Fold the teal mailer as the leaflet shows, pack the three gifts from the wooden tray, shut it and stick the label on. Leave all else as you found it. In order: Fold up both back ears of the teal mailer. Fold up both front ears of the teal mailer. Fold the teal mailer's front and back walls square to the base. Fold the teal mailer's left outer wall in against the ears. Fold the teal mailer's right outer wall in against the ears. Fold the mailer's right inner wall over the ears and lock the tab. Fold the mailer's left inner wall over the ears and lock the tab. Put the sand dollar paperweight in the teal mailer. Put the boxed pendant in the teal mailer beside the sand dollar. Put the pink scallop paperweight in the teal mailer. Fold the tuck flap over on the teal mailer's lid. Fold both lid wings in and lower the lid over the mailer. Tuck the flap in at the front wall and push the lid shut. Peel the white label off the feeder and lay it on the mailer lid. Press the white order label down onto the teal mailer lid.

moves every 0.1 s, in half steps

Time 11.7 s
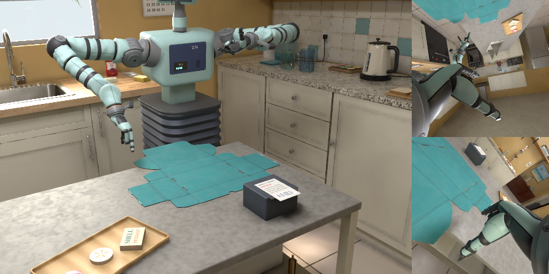C520 R425630585500600500553500415060t513489603i513588604m505537563e358546635 L524541600468451419580440505061t513511603i513411604m505464563e592546702

L646558469570438577500
L636576489571442574500e517530538
L622594510575448572500e515526539
L603604531575454568500e513520538
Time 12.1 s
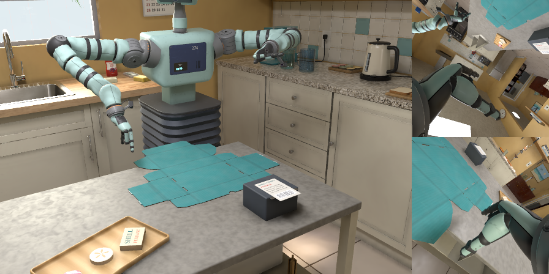C520 R425631585500600500553500415060t513489603i513588604m505537563e358546635 L556560596524502403596484523061t513511603i513411604m505464563e596552711

L582602546570458563500e511516539
L559598560568464560500e508514534
L539590568566470559500e506512530
L523578571561474554500e506510529
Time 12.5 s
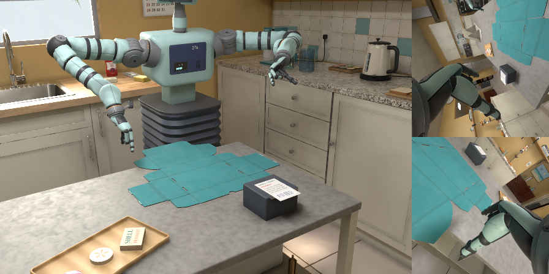C520 R425630585500600500553500415060t513489603i513588604m505537563e358546635 L570584609532562429587510548061t513511603i513411604m505464563e598556720

L508562574557480550500e504508525
L499550572550484546500e503506523
L491536567546488542500e503504523
L489526562539490536500e501506515
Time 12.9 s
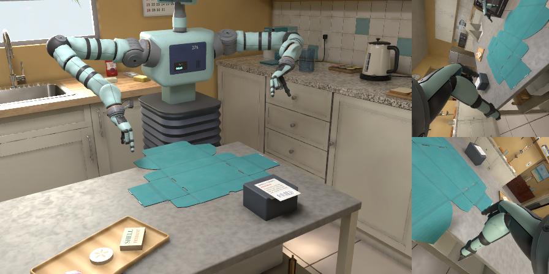C520 R425630585500600500553500415060t513489603i513588604m505537563e358546635 L570597625512592462575517564061t513511603i513411604m505464563e599557726

L487516554534494532500
L487510545527496527500
L489504535520496521500
L493500526515498517500
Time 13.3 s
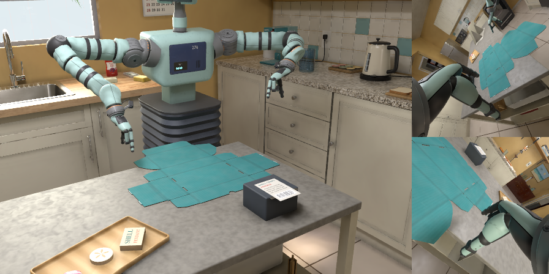C520 R425630585500600500553500415060t513489603i513588604m505537563e358546635 L566600636493598482568518571061t513511603i513411604m505464563e599557730

L495500516510500511500
L496498509504500504500
L498498505503500501500
hold
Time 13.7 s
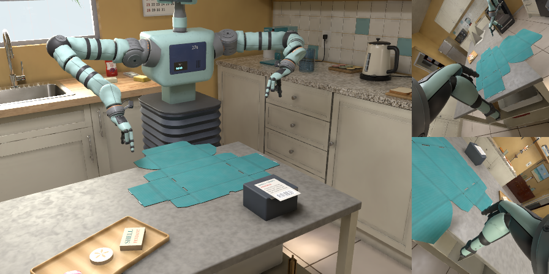C520 R425630585500600500553500415060t513489603i513588604m505537563e358546635 L566601638488599487567517572061t513511603i513411604m505464563e600557731

hold
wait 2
L499494503
hold
hold
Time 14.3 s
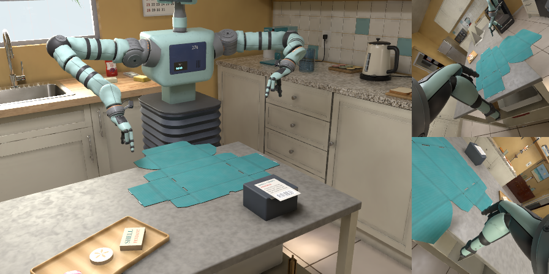C520 R425630585500600500553500415060t513489603i513588604m505537563e358546635 L566600638488599488567517572061t513511603i513411604m505464563e600557731

hold
hold
R500496500
R503496496500498500500e499510498
R504494491501496502500e496520500 L499496503
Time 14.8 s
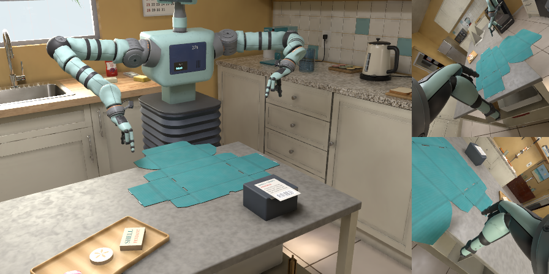C520 R426630584499600500554500416060t513489603i513588604m505537563e358547634 L566600638488599488567517572061t513511603i513411604m505464563e600557731

R508494489501492502500e498526496
R518494486503488501500e500528491
R527494486504484500500e507532483
R539492489505478497500e512538478
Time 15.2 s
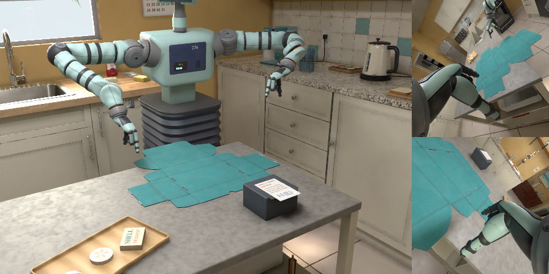C520 R430630581499600503562503422060t513489603i513588604m505537563e358553632 L565600638488599488567517572061t513511603i513411604m505464563e600557731

R554488491507472496500e515542472
R569484494506466495500e526542462 Le499504498
R583478500505458493500e537534454
R595468506504450489500e543530451
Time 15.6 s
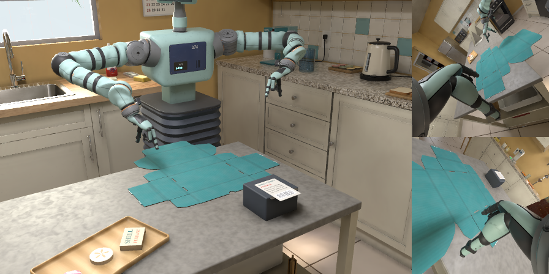C520 R447626580501600508582504443060t513489603i513588604m505537563e364561625 L566600638488599488567517572061t513511603i513411604m505464563e599557731

R602460511503446487500e550526448
R605450516500442487500e556516447
R601444523496442484500e561504449
R597440527494444483500e561490451
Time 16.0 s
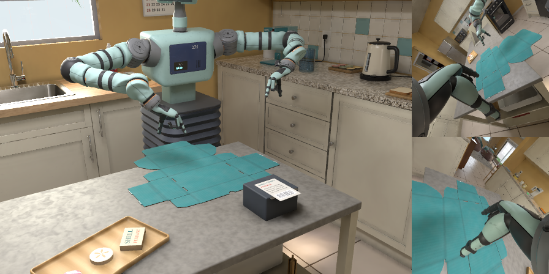C520 R470616583507599509598494484060t513489603i513588604m505537563e376565613 L566600638488599488567517572061t513511603i513411604m505464563e599557731

R587440530493446486500e561486456
R573440528491452487500e553482464
R560444526491458487500e548476471
R548456523495466489500e538484478
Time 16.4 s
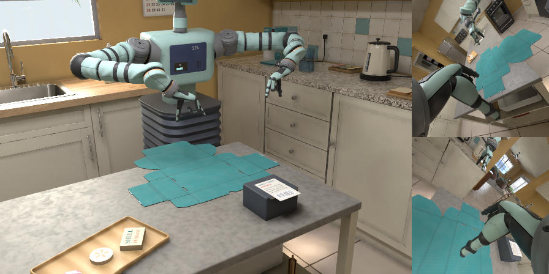C520 R486604589514599506597485519060t513489603i513588604m505537563e388560605 L566600638488599488567517572061t513511603i513411604m505464563e600557731

R532466520494476492500e529488486
R518478513496486496500e516492492
R507488505e507496496
hold
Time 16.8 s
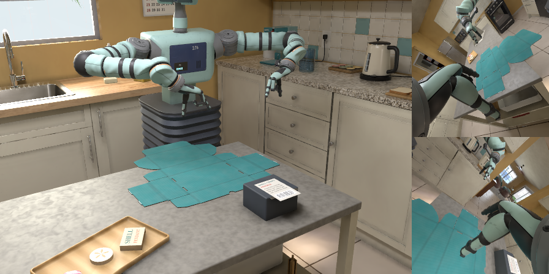C520 R489601591516599505594483528060t513489603i513588604m505537563e392558603 L566600639488599488567517572061t513511603i513411604m505464563e600557731

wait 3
R499496503
R497494504
hold
hold
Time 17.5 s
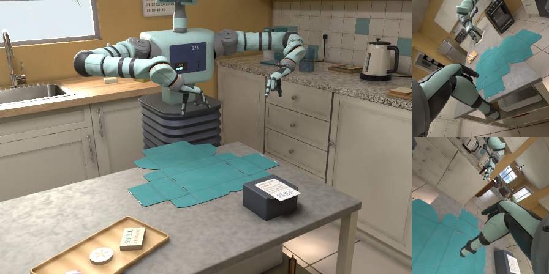C520 R489600591516599505594483528060t513489603i513588604m505537563e392557603 L566600639488599488567517572061t513511603i513411604m505464563e600557731

R499508503499500498500t500501500i500499500 L499510503t500499500i500501500
R499518503t500506501i500493500 L499518503498500501500t500494501i499506501
R499514503t500509499i500488493 L499512503t500491499i499511497
Rt500512494i500489490 Lt500488495i500515490
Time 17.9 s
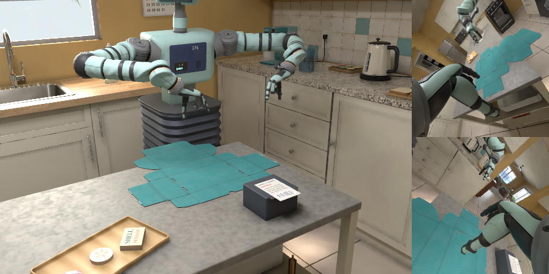C520 R489603591517598505594483528050t513495604i513579605m505537563e392559603 L566603639488598487567518572052t513505604i513418605m505464563e600559731

Rt500513488i500490487 Lt500487488i500513487
Rt500511488i501490492 Lt500489488i501510490
Rt500511492i500494496 Lt500489491i500508495
Rt500505497 Lt500494496i500503499 B500497500
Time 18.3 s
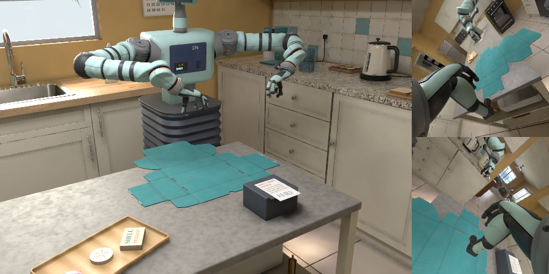C520 R489603591517598505594483528029t513510592i513566592m505537563e392559603 L566603639488598487567518572028t513490592i513434592m505464563e600559731

Rt500503499i500498500 Lt500497499i500503500 B500488500
Rt500501499i500498499m500500499 Li500501500 B501474500
R489498496501498497500t500506498i501494498m500500498 Lt500495499i501505499m500500498 B501461500
Rt500502500i500499500m500499500 Lt500498500i500501500m499500500 B501451500
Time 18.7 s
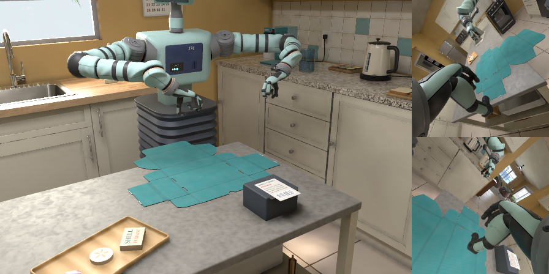C520 R482603586517599504594483529023t513514590i514563591m505537562e382559598 L558603634487598487567519572023t513486591i514437591m505464562e591559725

R488500495t500504499i500495499m500500499 Lt500496499i500504499m500500499 B501444500
Rt500499501i499502501m500500501 Lt501500500i500498500m500500501 B501441500
B502442500
B502447499
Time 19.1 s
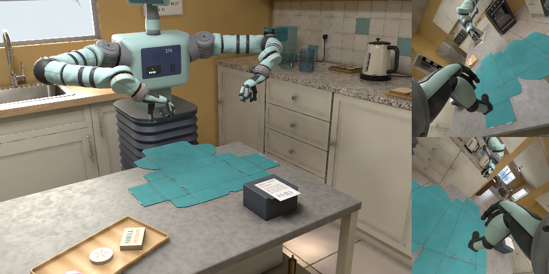C520 R459603571518598505594482529021t513516591i514562591m505537562e362559584 L535603619488598487567518572020t514484590i514438591m505464562e570559712

Rt500499500i500501500 L504500504t500501500 B501456499
B500467500
B500480500
hold
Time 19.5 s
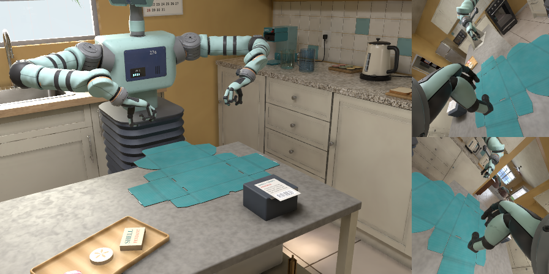C520 R445604563518598505594481529022t513515591i514563591m505537563e349559576 L522603610488598487567517572022t514484590i514437591m505464563e557559704

hold
hold
hold
hold
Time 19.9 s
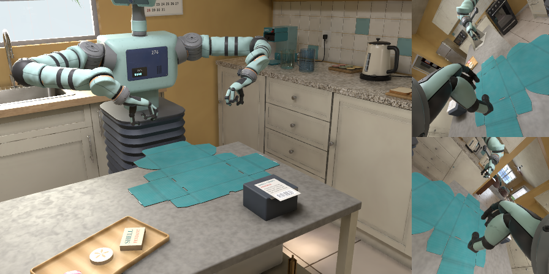C520 R447603564517598505594482529022t513515591i514563591m505537563e349559576 L524604611488598487567518572022t514484590i514437591m505464563e557559704

hold
hold
hold
hold
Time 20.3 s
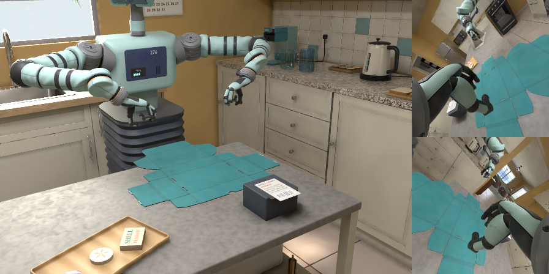C520 R446603563517598505594482529022t513515591i514563591m505537563e349559576 L523603611488598487567518572022t514484590i514437591m505464563e557559704

R502500504 L501500502
R498510501e503528496 L498510501e501526497
R497524499e503552496 L498524501e503552496
R500538500e502564495 L498538501e504564496
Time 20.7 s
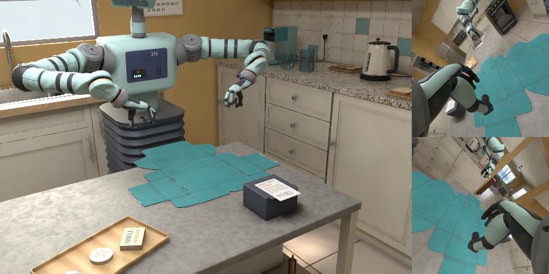C520 R446607564517598505594482529022t513515591i514563591m505537563e349565575 L523607611488598487567518572022t514484590i514437591m505464563e557565703

R500548500e502566495 L500548500501500502500e504566496
R500548500501500502500e501562493 L501548502e506562495
R499542503e503556492 L499542503500500500500e506556495
R499538503e501554493 L499538503e506554495
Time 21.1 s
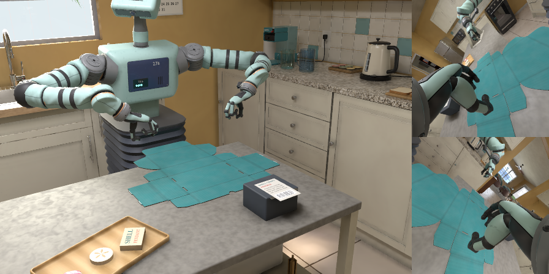C520 R447618563516599505594483529022t513515591i514563591m505537563e349578574 L523618611487598488567518572022t514484590i514437591m505464563e559578703

R499532503e501548493 L498532501e506548495
R497534504502500499500e501546493 L496534502e506546495
R498532501e500544491 L499532503e506544495
R500534500e502546490 L499534503e509546495
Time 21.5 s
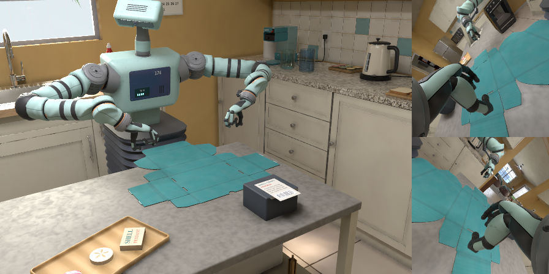C520 R447626563517598506594482529022t513515591i514563591m505537563e348588573 L523626611487598488567518572022t514484590i514437591m505464563e560588703

R499536503e502550490 L499536503e508550494
R499534503e500550491 L498534501e508550494
R499532503e500548491 L499532503e508548494
R497526504499500498500e500546491 L497526504e509544495
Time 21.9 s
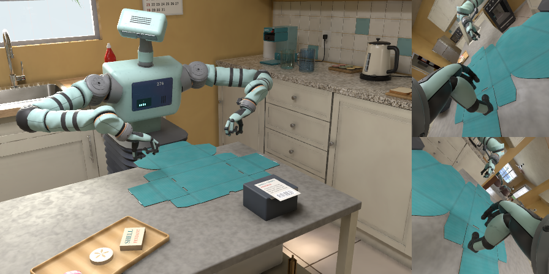C520 R447634563517598506594482529022t513515591i514563591m505537563e348599571 L523634611488598488567518572022t514484590i514437591m505464563e562598702

R497514504e500538491 L497514504e509536495
R497502504e502520495 L499502503499500498500e505522497
R499496503498500501500e503508496 L499496503
hold
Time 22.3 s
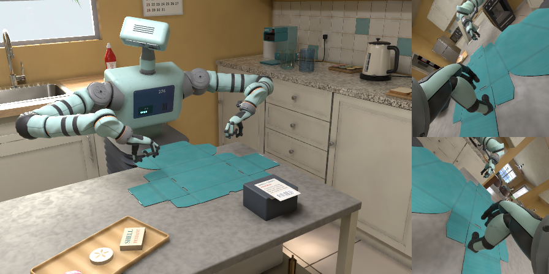C520 R447636563517598505594482529022t513515591i514563591m505537563e347603570 L523636611488598487567517572022t514484590i514437591m505464563e563603702

hold
hold
R501522502 L497524499
R500544504 L496546497
